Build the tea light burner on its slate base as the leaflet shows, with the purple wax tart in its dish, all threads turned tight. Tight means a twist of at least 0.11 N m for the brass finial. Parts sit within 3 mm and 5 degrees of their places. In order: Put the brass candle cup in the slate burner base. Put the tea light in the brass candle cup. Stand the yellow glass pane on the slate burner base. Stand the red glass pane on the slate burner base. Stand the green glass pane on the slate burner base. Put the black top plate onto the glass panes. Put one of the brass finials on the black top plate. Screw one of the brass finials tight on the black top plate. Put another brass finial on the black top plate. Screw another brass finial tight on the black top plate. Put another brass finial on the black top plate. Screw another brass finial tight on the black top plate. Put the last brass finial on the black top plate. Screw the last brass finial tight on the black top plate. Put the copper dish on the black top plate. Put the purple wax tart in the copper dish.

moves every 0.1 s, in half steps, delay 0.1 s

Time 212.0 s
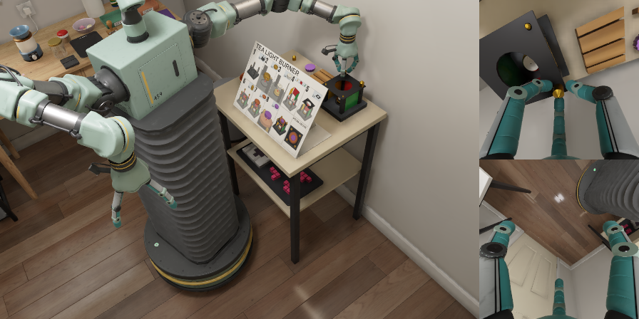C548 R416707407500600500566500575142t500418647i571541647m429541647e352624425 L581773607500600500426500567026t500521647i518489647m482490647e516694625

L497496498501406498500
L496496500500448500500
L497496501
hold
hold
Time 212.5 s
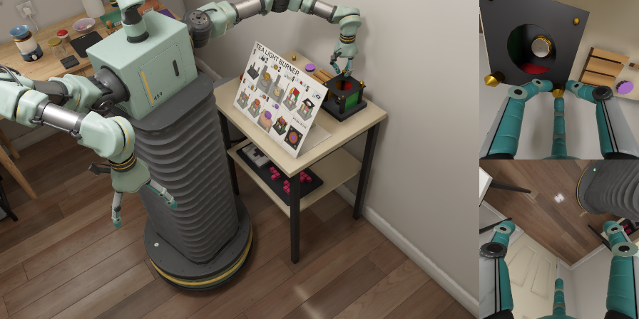C548 R416707407500600500566500575142t500418647i571541647m429541647e352624425 L581773607500600501402500522026t500521647i518489647m482490647e516694625

hold
Lt500493500i495503500m505503500
hold
Lt500493500i495503500m505503500
Lt500493499i499501499m501500499
Lt500493496i491505495m509505495
Lt500483490i478513486m522513486
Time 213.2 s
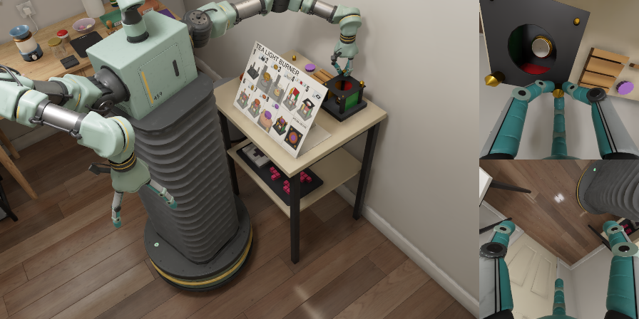C548 R416707407500600500566500575142t500418647i571541647m429541647e352624425 L581773607500600500402499522016t500514648i515491648m485492647e516694625

Lt500474482i467519474m533519474
Lt500472481i465520471m535519471
L498494499501524498500
L498494499500570500500
L498494499500612500500
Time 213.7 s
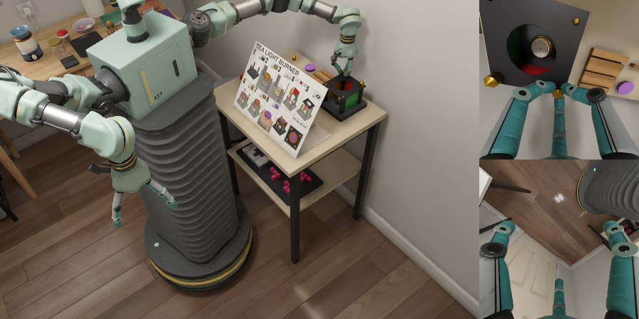C548 R416707407500600500566500575142t500418647i571541647m429541647e352624425 L581773607499600500402499522012t500512646i513493646m487493646e516694625

L498494499500636500500
L498494499500642500500
L497494498500646500500
L497494498500646500500
L497494498499646502500
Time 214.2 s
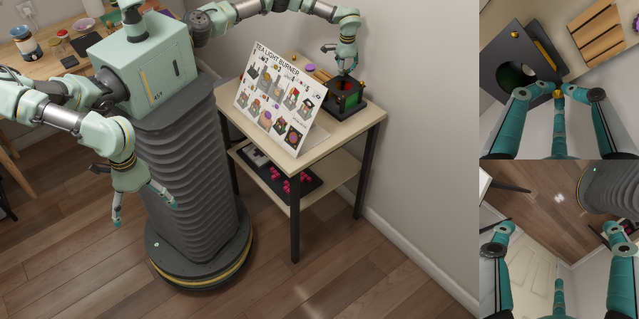C548 R416707407500600500566500575142t500418647i571541647m429541647e352624425 L581773608500600501458499591012t500512646i513493646m487493646e516694625

L495494497499640502500
L495494497499632502500e506494494
L495494497500618500500
L493494496500604500500
L492494498500586500500
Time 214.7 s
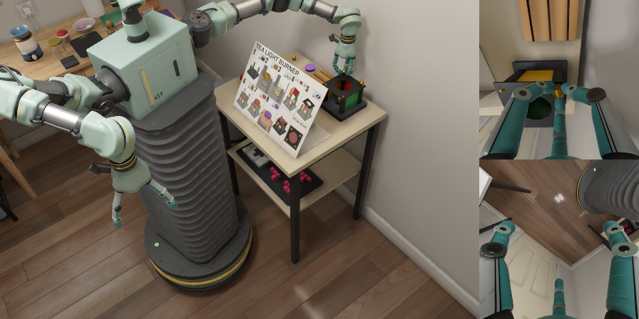C548 R416707407500600500566500575142t500418647i571541647m429541647e352624425 L581773608500600500545500589012t500512646i513493646m487494646e516693625

L492494498500568500500
L492494498500550500500i467519472m536516471
L493494496500534500500
L493494496499520502500i469520473m537514472
L493494496499510502500
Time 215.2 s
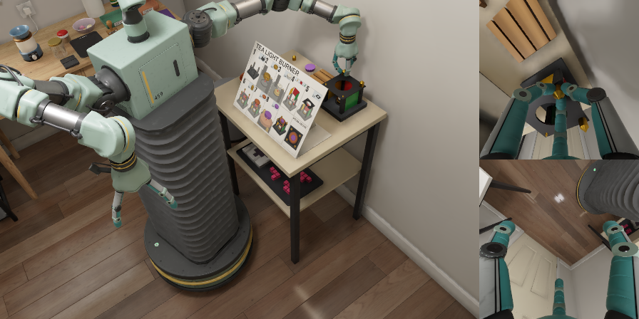C548 R416707407500600500566500575142t500418647i571541647m429541647e352624425 L582773608501600501586499551012t500512646i511491646m485496646e516693625

Li470521472m538513471
hold
hold
Lt500479487i476517481m529513480
L492494498500498500500t500492496i491506495m511504495
L492494498500496500500t500501500i500499500m500499500
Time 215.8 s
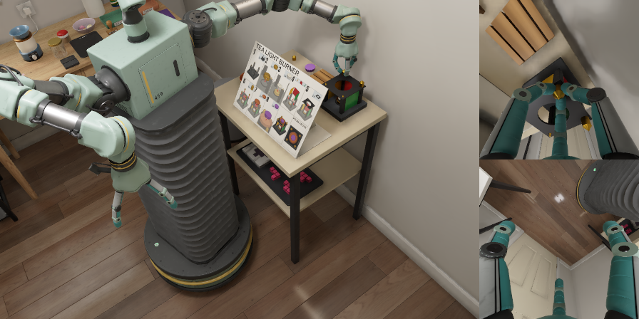C548 R416707407500600500566500575142t500418647i571541647m429541647e352624425 L582773608500600500588500547012t500512646i511491646m485496646e516693625

L495494497500488500500t500501500i502499500m499498500
L495496497500452500500t500502500i503498500m498498500
L497496498500412500500t500502499i503498500m498498500
L496498500500380500500t500504499i504498500m498496500
L497498501500368500500t500504499i503500500m500497500
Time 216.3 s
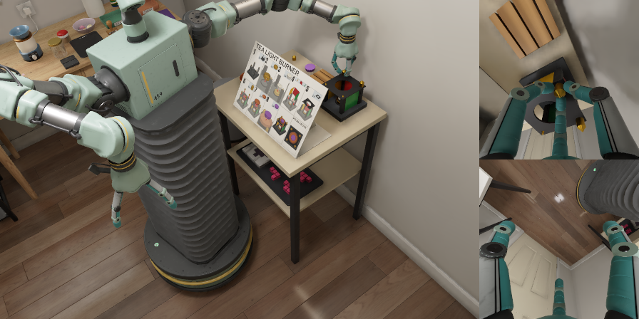C548 R416707407500600500566500575142t500418647i571541647m429541647e352624425 L581773607500600500576499566020t500517647i514490646m482494647e516693625

L497498501500364500500m500497500
L497496501500364500500t500501500
L496496500500362500500i501500500m500499500
L496496500500370500500
L496496500500406500500
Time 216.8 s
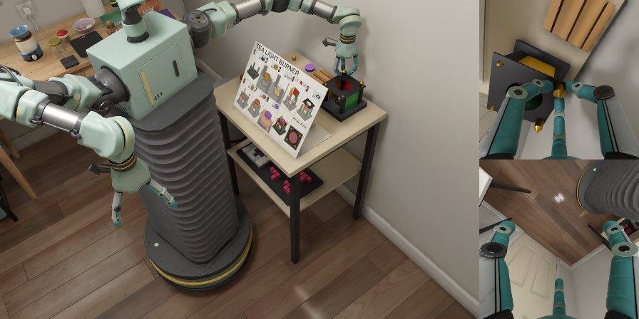C548 R416707407500600500566500575142t500418647i571541647m429541647e352624425 L581773607500600500489500599026t500521646i517490646m482490647e516694625

hold
hold
hold
hold
hold
